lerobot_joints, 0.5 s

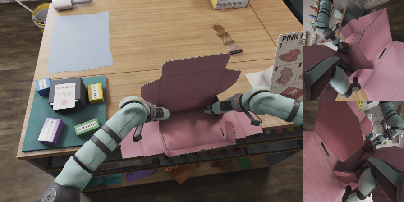R joints 78 53 -71 89 100 -43 -42, 608 -97 890, 50 -1 -86, -3 100 -3, 31, tips 13 9 91, 13 69 91, 5 37 63. L joints 65 52 -49 92 102 -65 -30, 584 123 907, 36 1 -93, -7 100 -1, 0, tips 14 -28 90, 17 -39 90, 5 -38 53. Torso joints 212. Base. Camera 223 208 1606, 53 -8 -84, -13 -99 1
{"right_j1.pos": 78.0, "right_j2.pos": 53.0, "right_j3.pos": -71.4, "right_j4.pos": 88.9, "right_j5.pos": 100.2, "right_j6.pos": -43.2, "right_j7.pos": -42.2, "right_grip.pos": 38, "right_thumb_x.pos": 12.7, "right_thumb_y.pos": 9.4, "right_thumb_z.pos": 90.9, "right_index_x.pos": 13.1, "right_index_y.pos": 68.9, "right_index_z.pos": 91.2, "right_middle_x.pos": 5.2, "right_middle_y.pos": 36.6, "right_middle_z.pos": 62.7, "left_j1.pos": 65.2, "left_j2.pos": 52.0, "left_j3.pos": -48.7, "left_j4.pos": 92.2, "left_j5.pos": 102.0, "left_j6.pos": -65.1, "left_j7.pos": -30.1, "left_grip.pos": 0, "left_thumb_x.pos": 13.9, "left_thumb_y.pos": -28.0, "left_thumb_z.pos": 89.9, "left_index_x.pos": 16.8, "left_index_y.pos": -39.5, "left_index_z.pos": 90.0, "left_middle_x.pos": 5.5, "left_middle_y.pos": -38.2, "left_middle_z.pos": 52.7, "t1.pos": 211.7, "forward.pos": 0.0, "left.pos": 0.0, "turn_left.pos": 0.0}

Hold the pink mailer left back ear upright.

{"right_j1.pos": 75.1, "right_j2.pos": 47.7, "right_j3.pos": -70.7, "right_j4.pos": 80.8, "right_j5.pos": 99.9, "right_j6.pos": -40.9, "right_j7.pos": -49.1, "right_grip.pos": 38, "right_thumb_x.pos": 12.7, "right_thumb_y.pos": 9.5, "right_thumb_z.pos": 90.9, "right_index_x.pos": 13.1, "right_index_y.pos": 68.8, "right_index_z.pos": 91.1, "right_middle_x.pos": 5.2, "right_middle_y.pos": 37.1, "right_middle_z.pos": 62.4, "left_j1.pos": 65.0, "left_j2.pos": 51.5, "left_j3.pos": -48.8, "left_j4.pos": 91.3, "left_j5.pos": 102.1, "left_j6.pos": -65.0, "left_j7.pos": -30.8, "left_grip.pos": 0, "left_thumb_x.pos": 17.9, "left_thumb_y.pos": -45.0, "left_thumb_z.pos": 80.9, "left_index_x.pos": 19.4, "left_index_y.pos": -26.3, "left_index_z.pos": 79.2, "left_middle_x.pos": 5.5, "left_middle_y.pos": -38.2, "left_middle_z.pos": 52.6, "t1.pos": 211.2, "forward.pos": 0.0, "left.pos": 0.0, "turn_left.pos": 0.0}
